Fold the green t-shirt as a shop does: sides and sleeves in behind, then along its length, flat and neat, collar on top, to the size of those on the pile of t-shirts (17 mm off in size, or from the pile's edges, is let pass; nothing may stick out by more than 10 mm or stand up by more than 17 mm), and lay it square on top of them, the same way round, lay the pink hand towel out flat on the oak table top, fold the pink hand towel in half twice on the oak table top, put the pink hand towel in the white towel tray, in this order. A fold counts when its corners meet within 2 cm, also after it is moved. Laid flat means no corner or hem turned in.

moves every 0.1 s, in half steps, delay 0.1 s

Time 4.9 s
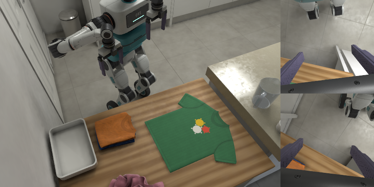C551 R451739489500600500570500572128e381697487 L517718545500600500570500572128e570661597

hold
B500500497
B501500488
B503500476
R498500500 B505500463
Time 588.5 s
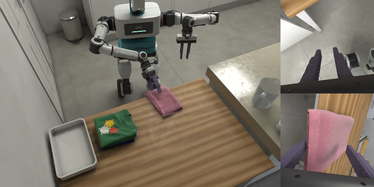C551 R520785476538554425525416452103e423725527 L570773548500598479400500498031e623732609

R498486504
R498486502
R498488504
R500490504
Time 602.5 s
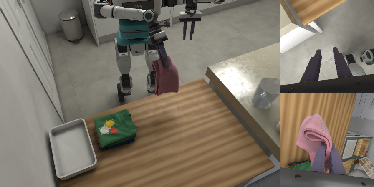C551 R528707461531574440533433434010e439666533 L570731548500598479400500498031e623689608

hold
hold
hold
hold
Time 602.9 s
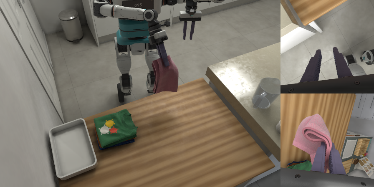C551 R528707461531574440533433434010e439666533 L570731548500598479400500498031e623689609

hold
hold
hold
hold
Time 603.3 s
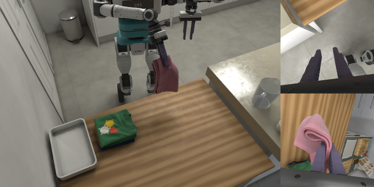C551 R528707461531574440533433434010e439666533 L570731548500598479400500498031e623689609

hold
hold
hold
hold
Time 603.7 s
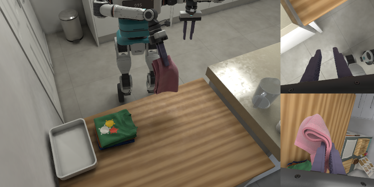C551 R528707461531574440533433434010e439666533 L570731548500598479400500498031e623689609

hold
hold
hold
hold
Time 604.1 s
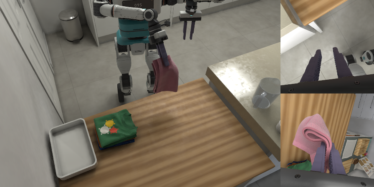C551 R528707461531574440533433434010e439666533 L570731548500598479400500498031e623689608

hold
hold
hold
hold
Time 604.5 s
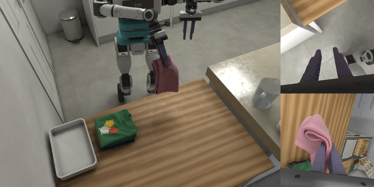C551 R528707461531574440533433434010e439666533 L570731548500598479400500498031e623689608

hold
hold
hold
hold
